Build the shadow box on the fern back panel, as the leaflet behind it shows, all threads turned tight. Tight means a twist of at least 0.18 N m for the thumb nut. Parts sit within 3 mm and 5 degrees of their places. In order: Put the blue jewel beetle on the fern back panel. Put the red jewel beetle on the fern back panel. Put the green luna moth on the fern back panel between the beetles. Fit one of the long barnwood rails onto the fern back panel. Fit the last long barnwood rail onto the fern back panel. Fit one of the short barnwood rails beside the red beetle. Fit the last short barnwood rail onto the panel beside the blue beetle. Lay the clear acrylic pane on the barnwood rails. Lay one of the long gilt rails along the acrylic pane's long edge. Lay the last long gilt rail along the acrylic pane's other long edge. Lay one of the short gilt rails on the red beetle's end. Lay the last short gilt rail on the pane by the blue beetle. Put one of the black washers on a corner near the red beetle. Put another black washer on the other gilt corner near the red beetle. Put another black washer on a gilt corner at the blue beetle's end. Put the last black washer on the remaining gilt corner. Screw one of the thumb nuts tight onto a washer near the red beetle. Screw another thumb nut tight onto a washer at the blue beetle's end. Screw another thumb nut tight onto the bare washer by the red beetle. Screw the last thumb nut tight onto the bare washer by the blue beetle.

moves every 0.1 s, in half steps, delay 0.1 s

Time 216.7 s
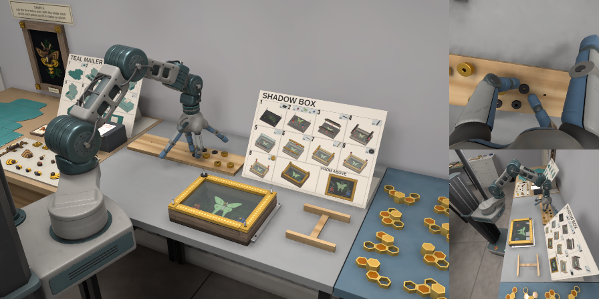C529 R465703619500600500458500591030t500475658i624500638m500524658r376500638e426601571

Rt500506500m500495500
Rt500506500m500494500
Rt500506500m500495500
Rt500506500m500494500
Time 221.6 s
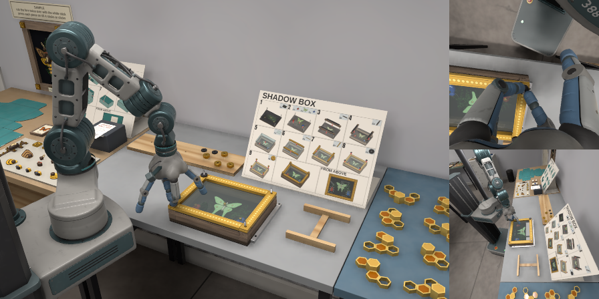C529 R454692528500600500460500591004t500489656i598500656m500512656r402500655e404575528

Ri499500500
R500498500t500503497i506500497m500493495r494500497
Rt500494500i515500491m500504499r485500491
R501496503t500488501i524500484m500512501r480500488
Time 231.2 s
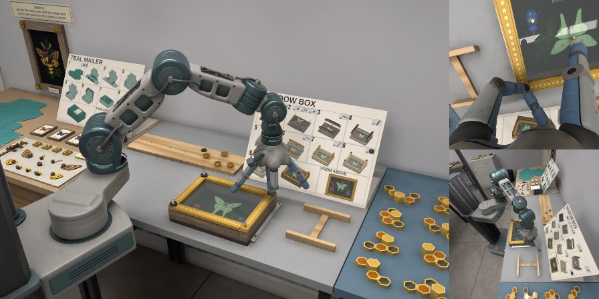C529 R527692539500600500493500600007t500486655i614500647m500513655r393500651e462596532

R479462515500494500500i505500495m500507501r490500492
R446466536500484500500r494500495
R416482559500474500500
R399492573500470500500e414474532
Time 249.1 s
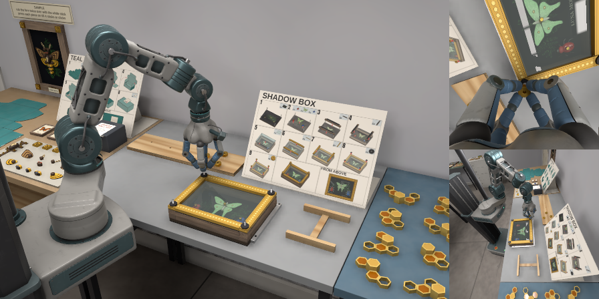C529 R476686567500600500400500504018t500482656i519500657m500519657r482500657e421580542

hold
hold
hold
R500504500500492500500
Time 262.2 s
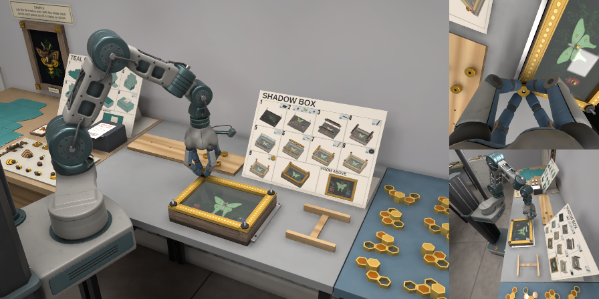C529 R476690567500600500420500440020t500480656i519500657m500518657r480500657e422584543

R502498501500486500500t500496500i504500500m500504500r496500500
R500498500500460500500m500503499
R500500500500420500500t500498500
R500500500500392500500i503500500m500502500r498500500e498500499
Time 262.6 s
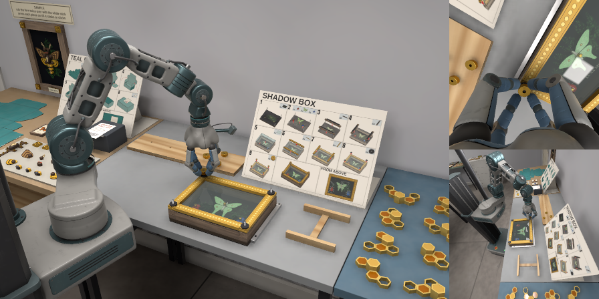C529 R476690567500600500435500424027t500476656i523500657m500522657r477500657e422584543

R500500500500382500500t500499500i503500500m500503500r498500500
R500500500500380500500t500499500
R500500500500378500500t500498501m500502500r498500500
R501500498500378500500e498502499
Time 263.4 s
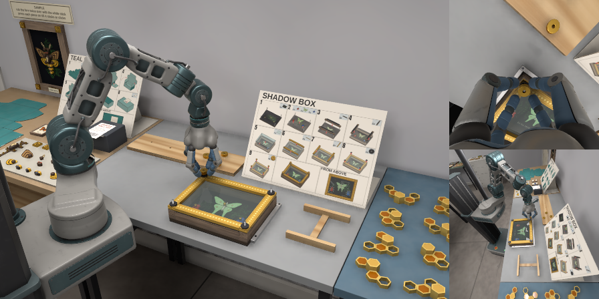C529 R476690567500600500587500450033t500474657i526500657m500526658r473500657e422583543

R500500500500378500500
R502500501500378500500
R500500500498380499500e499504502
R498498499498380499500
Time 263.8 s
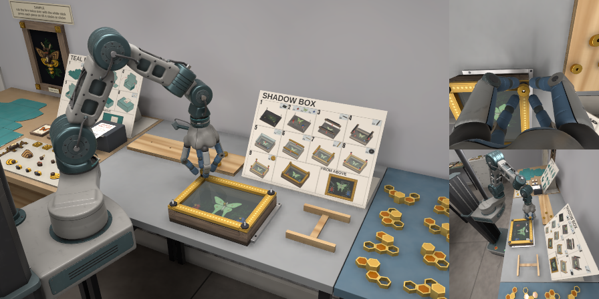C529 R476690567500600500589499546033t500474657i527500657m500526658r473500658e422583543

R498498499500378500500
R503500499500378500500
R502502501498378499500
R499500502498378499500
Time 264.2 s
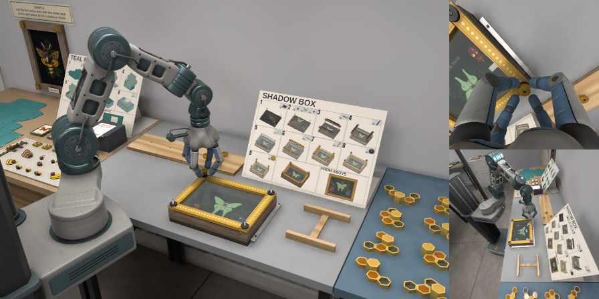C529 R476690567500600501531499595033t500474657i527500657m500526658r473500658e422582542

R500500500500378500500e502502501
R501500498500378500500
R498500499498380499500
R500500500498380499500
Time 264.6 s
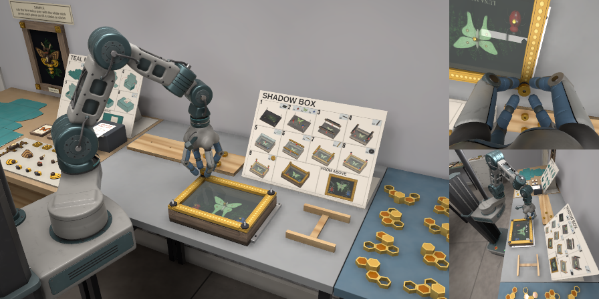C529 R476690567500600500446500584033t500474657i527500657m500526658r473500658e423582543

R500500500500378500500
R500498500500378500500e498502499
R500498500500378500500
R500500500500404500500
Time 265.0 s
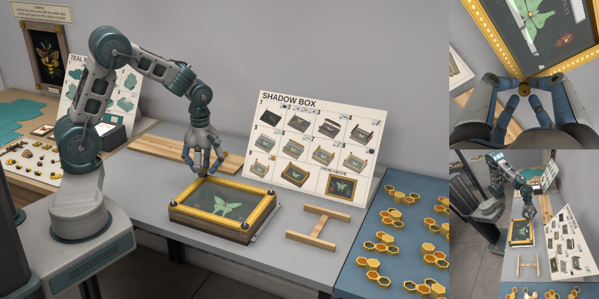C529 R476690567500600500401500511033t500474657i527500657m500526658r473500658e423582543

R501500498500452500500
R500500500
hold
hold
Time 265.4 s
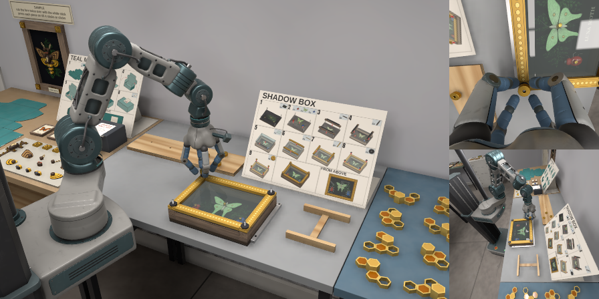C529 R476690567500600500402500479033t500474657i527500657m500526658r473500658e423581542

hold
hold
R500502500
hold
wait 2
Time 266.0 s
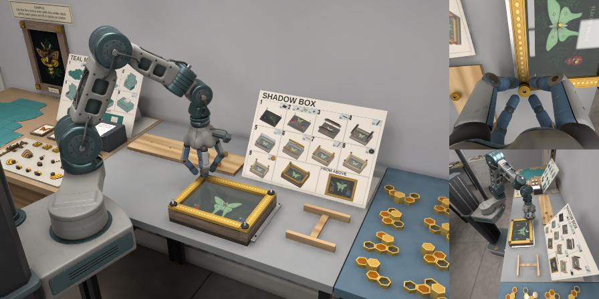C529 R476690567500600500402500479033t500474657i527500657m500526658r473500658e424582543

R501500498t500504501i496500501m500494500r506500500
R501500498500502500500t500504501
R500500500500510500500t500505500i496500500m500494500r506500500
R500500500500524500500t500506500i494500500m500494500r506500500
R500500500500560500500t500506499i494500499m500499499r501500499
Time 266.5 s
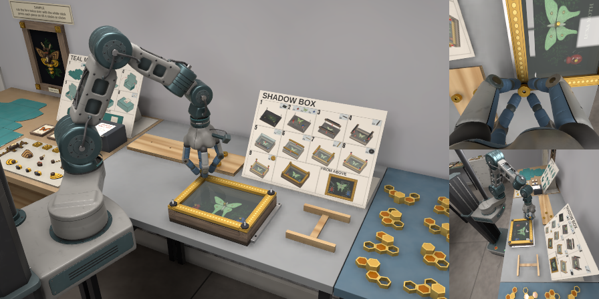C529 R476690567500600500401500484024t500478658i523500658m500521658r478500658e424582543

R500500500500596500500t500501499i495500500m500500499
R500502500500616500500t500504498i496500498m500493497r507500497
R500500500500620500500t500509495i488500494m500484493r516500493
R500500500500622500500t500515493i481500489m500476488r523500489
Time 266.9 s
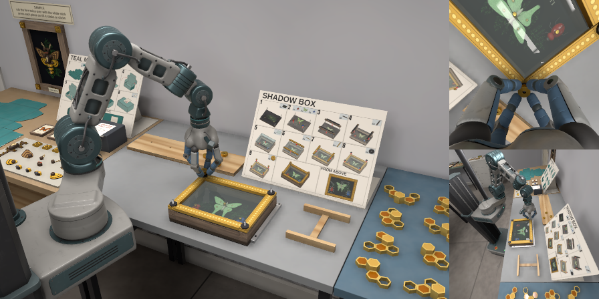C529 R476690567500600500414500551021t500481657i520500658m500520658r480500657e423582543

R500500500500622500500t500516492i478500487m500475486r524500487
R500500500500622500500m500476487e493508501
R500500500500622500500i479500488
R500500500500622500500
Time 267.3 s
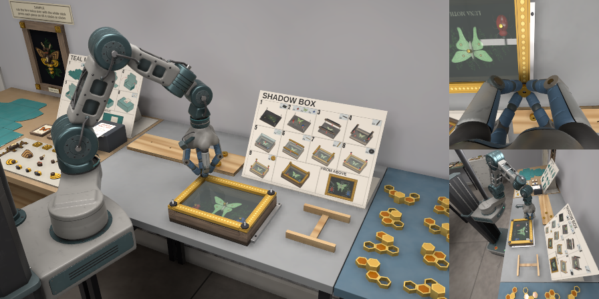C529 R476690567500600500486500599018t500482657i519500657m500519657r481500657e423582543

R500500500500622500500r523500488
R500500500500622500500
R500500500502620501500
R500500500502620501500
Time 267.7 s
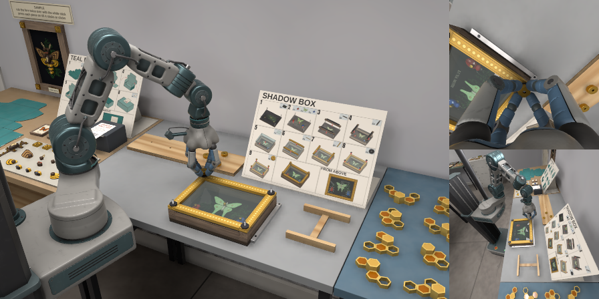C529 R476690567500600500568500574018t500482657i519500657m500519657r481500657e422583543

R500500500500622500500
R500500500500622500500
R501500498502622501500e497504497
R501500498502622501500
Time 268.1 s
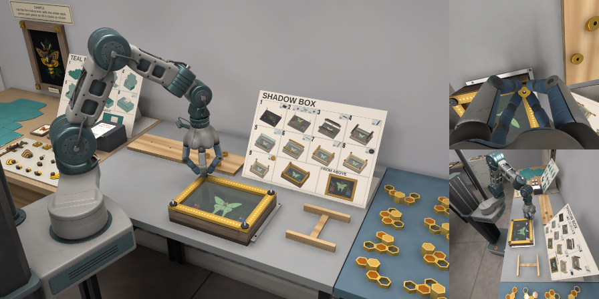C529 R476691567500600500599500483018t500482657i519500657m500519657r482500657e422583543

R501500498500622500500
R500500500500622500500
R501500498500622500500
R501500498500622500500
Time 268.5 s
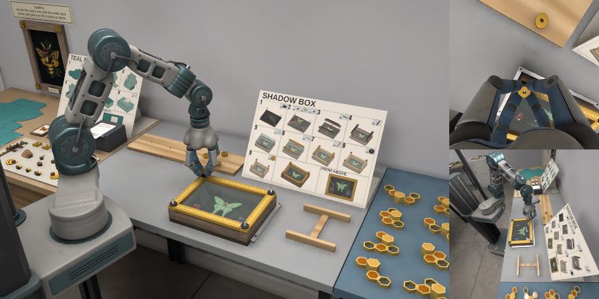C529 R476691567500600500549500413018t500482657i519500657m500519657r482500657e422583543

R501500498500622500500e492508499
R501500498500622500500
R501500498501622498500
R501500498500622500500
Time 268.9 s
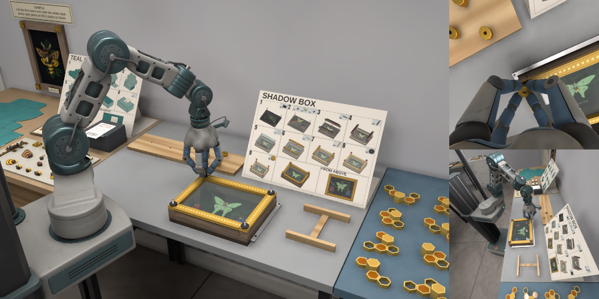C529 R476691567500600500474500403018t500482657i519500657m500519657r481500657e422584543

R501498498500614500500
R500500500500572500500
R500500500500528500500
hold
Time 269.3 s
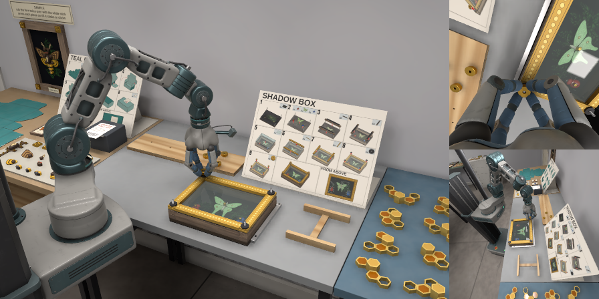C529 R476691567500600500421500439018t500482657i519500657m500519657r481500657e422584543

hold
Rt500511495i483501491m499482491r518501491
R501498498498496499500t500504498i494500497m500494497r506500497
R501498498498490499500t500499500i501500500m500501500r499500500
R500500500500476500500t500497500i503500500m500503500r497500500
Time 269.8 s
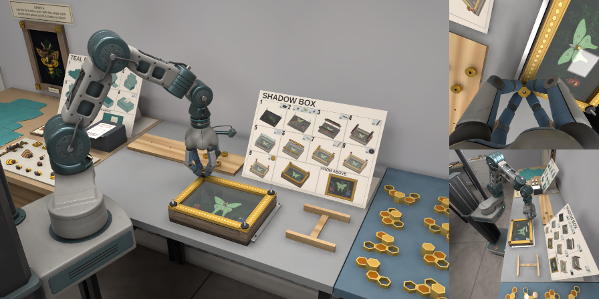C529 R476691567500600500421500439019t500481657i519500657m500519658r481500658e422584543

R501500498500440500500t500495500i505500500m500504500r496500500
R500500500500404500500
R498498499500386500500t500498500i502500500
R498500499500380500500m500502500r498500500e496500498
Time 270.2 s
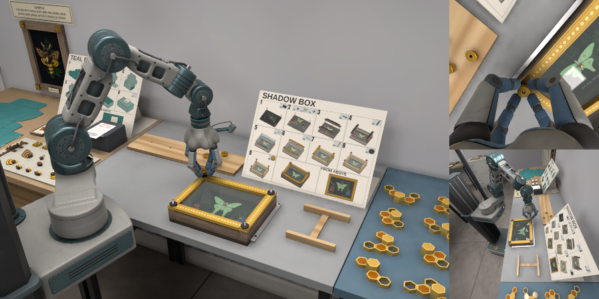C529 R476690567500600500452500412027t500477657i523500657m500523658r477500658e422584543

R500500500500378500500t500499500
R502500501500378500500i501500500
R502498501500378500500
R500500500500378500500
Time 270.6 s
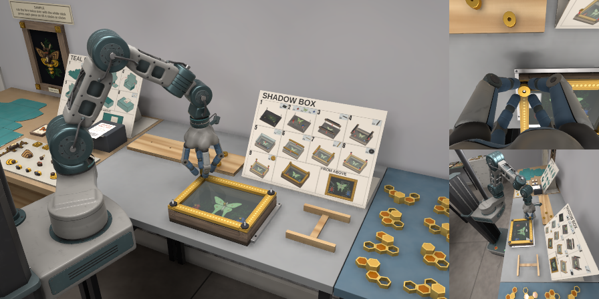C529 R476690567500600500537500407030t500476657i524500657m500525658r475500658e422584543

R498500499500378500500e498502499
R500500500500378500500
R500500500500378500500
R500500500499378502500
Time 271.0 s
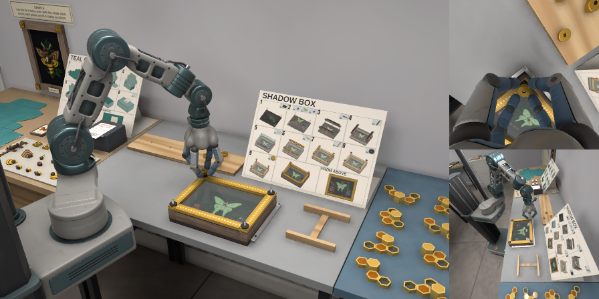C529 R476690567501600500596500471031t500475657i525500657m500525658r475500658e422583543

R501500498499380502500
R500500500500378500500
R500500500500378500500e498500499
R500500500500378500500
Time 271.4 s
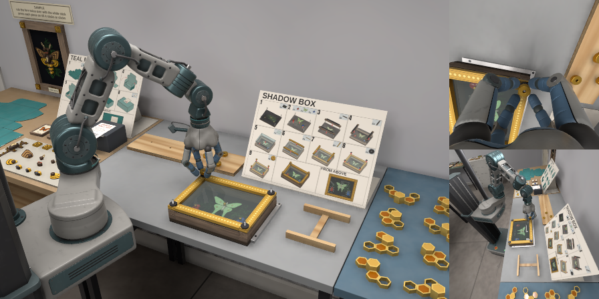C529 R476690567500600500583500556031t500475657i525500657m500525658r475500658e423582543

R500500500500378500500
R500500500500378500500
R500500500498380499500
R500500500500380500500e497502501
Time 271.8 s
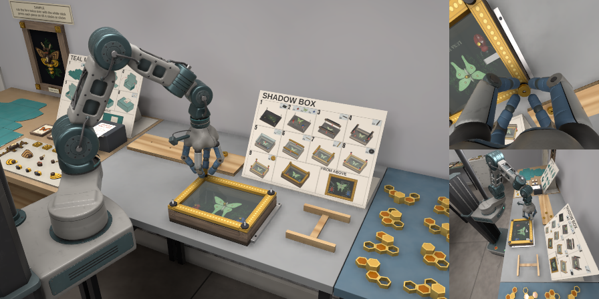C529 R476690567500600500509500600031t500475657i525500657m500525658r475500658e423582542

R500500500500378500500
R498500499500378500500
R500500500500378500500
R502498501500378500500
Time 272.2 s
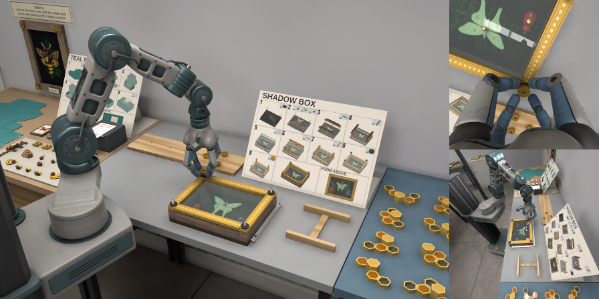C529 R476690567500600500421500562031t500475657i525500657m500525658r475500658e423582543

R500500500501378498500
R500500500501388498500
R500500500500428500500
R501500498500472500500
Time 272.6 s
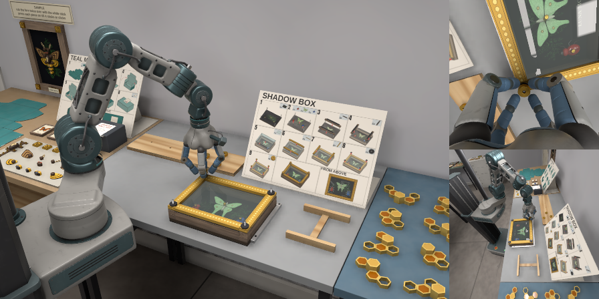C529 R476690567500600500400500491031t500475657i525500657m500525658r475500658e424581543

hold
hold
Rt500505500i496500500m500494499r506500499
R500500500500504500500
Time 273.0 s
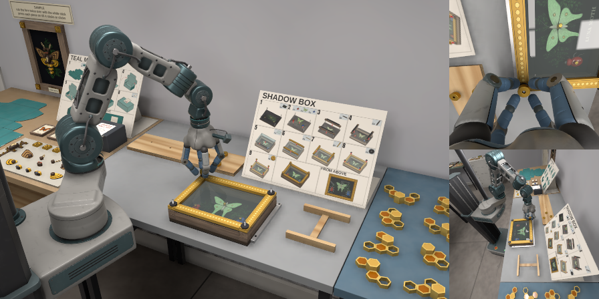C529 R476690567500600500402500478031t500475657i525500657m500525658r475500658e424581542

R500500500500510500500i496500500m500495500r506500500
R500500500500524500500t500505500i496500500m500501500r501500500
R500500500500560500500t500499500i496500500m500501500e493510501
R500500500500596500500t500501500i499500500m500499500r502500499
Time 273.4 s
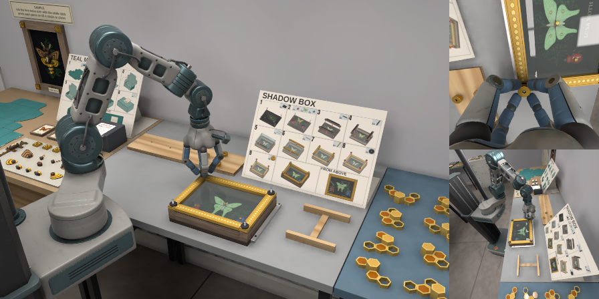C529 R476690567500600500401500487023t500480658i521500657m500521658r479500658e424581542

R498500499500616500500t500505497i492500496m500489496r511500495
R500502500500620500500t500512494i484500491m500481491r519500491
R500500500499622502500t500516492i477500487m500477488r524500487
R500500500500622500500
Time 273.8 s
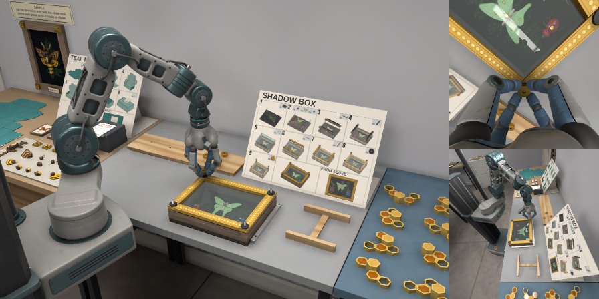C529 R476691567500600500420500560020t500481657i519500657m500520657r481500657e423582543

R500500500500622500500t500514493i479500488r522500488
R500498500500622500500
R500500500500622500500
R500500500500622500500
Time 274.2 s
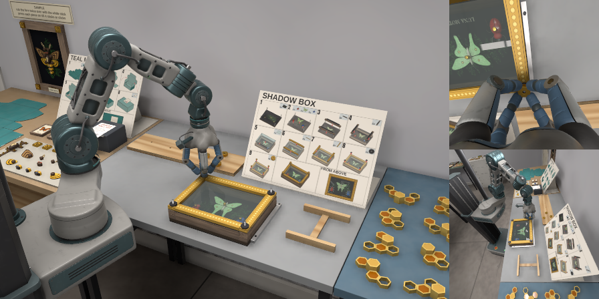C529 R476691567500600500496500600018t500481657i519500657m500519657r481500657e423582543

R500500500502622501500e496506498
R501500498502622501500
R500500500500622500500
R500500500500622500500
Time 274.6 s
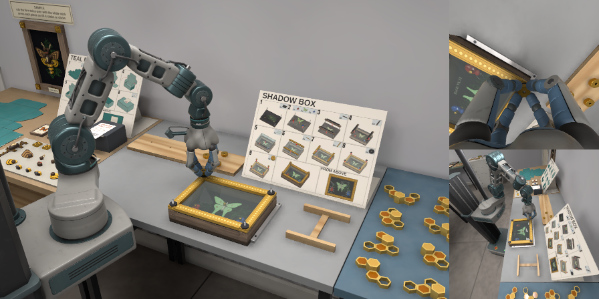C529 R476691567500600500575500566018t500482657i519500657m500519657r481500657e422583543

R500500500500622500500
R501500498500622500500
R501500498500622500500
R501500498500622500500e496504498
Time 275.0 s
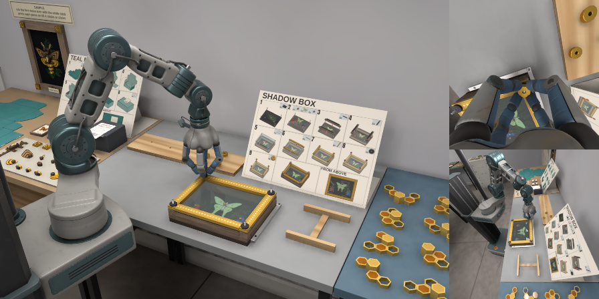C529 R476691567500600500599500483018t500481657i519500657m500519657r481500657e423583543

R501500498502622501500
R501500498501622498500
R501500498500622500500
R501500498500622500500
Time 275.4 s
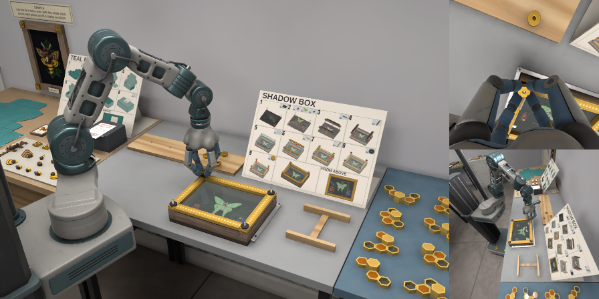C529 R476691567500600500549500413018t500481657i519500657m500519657r481500657e422584543

R501500498500622500500
R501498498501622498500m501479488e494504498
R501500498501622498500m501479488
R501498498500614500500m501479488
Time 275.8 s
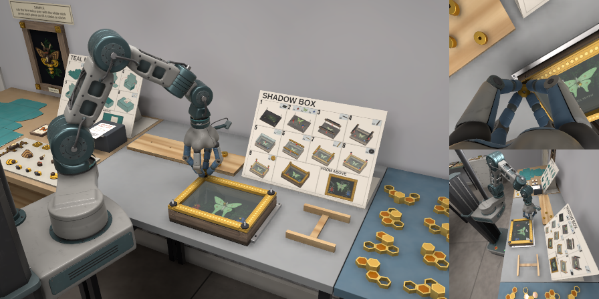C529 R476691567500600500463500407018t500481657i519500657m500519657r481500657e422584543

R500498500500574500500m501479488
Rm501479488
R500498500500504500500m502479488
Rm502479488
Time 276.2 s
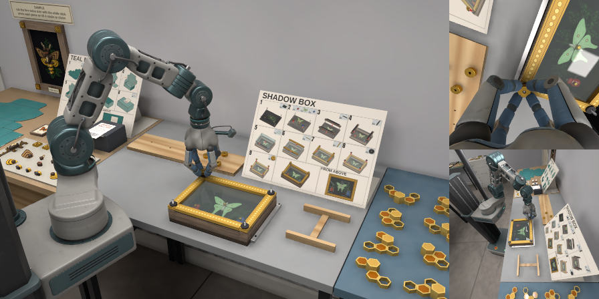C529 R476691567500600500420500440018t500481657i519500657m500519657r481500657e422584543

Rt500510495i484500492m501484492r517500492
Rt500504499i495500498m500494498r506500498
R501500498500496500500t500499500i501500500m500501500r499500500
R501500498500490500500t500497500i503500500m500503500r497500500
